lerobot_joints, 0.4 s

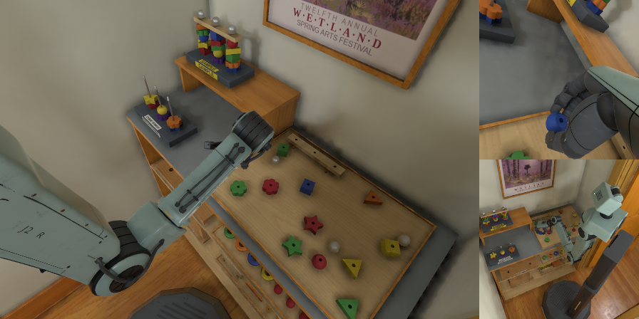R joints 25 1 110 25 -83 -41, 531 -98 77, 1 0 -100, 94 33 0, 26, tips 19 33 148, 31 80 150, 8 78 149, -13 49 71. Torso joints 833. Base. Camera 55 -283 678, 59 25 -76, 39 -92 0
{"j1.pos": 24.6, "j2.pos": 0.5, "j3.pos": 110.2, "j4.pos": 24.9, "j5.pos": -82.7, "j6.pos": -41.0, "grip.pos": 23, "thumb_x.pos": 19.3, "thumb_y.pos": 33.5, "thumb_z.pos": 148.2, "index_x.pos": 31.0, "index_y.pos": 79.8, "index_z.pos": 149.8, "middle_x.pos": 7.5, "middle_y.pos": 77.9, "middle_z.pos": 149.2, "ring_x.pos": -13.3, "ring_y.pos": 49.3, "ring_z.pos": 71.4, "t1.pos": 832.7, "forward.pos": 0.0, "left.pos": 0.0, "turn_left.pos": 0.0}

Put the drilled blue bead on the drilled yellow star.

{"j1.pos": 10.9, "j2.pos": 2.4, "j3.pos": 114.2, "j4.pos": 17.9, "j5.pos": -83.6, "j6.pos": -27.0, "grip.pos": 11, "thumb_x.pos": 19.1, "thumb_y.pos": 36.1, "thumb_z.pos": 147.6, "index_x.pos": 30.0, "index_y.pos": 78.6, "index_z.pos": 149.8, "middle_x.pos": 8.6, "middle_y.pos": 76.1, "middle_z.pos": 148.7, "ring_x.pos": -13.3, "ring_y.pos": 51.8, "ring_z.pos": 68.5, "t1.pos": 832.7, "forward.pos": 0.2, "left.pos": 0.0, "turn_left.pos": 0.0}
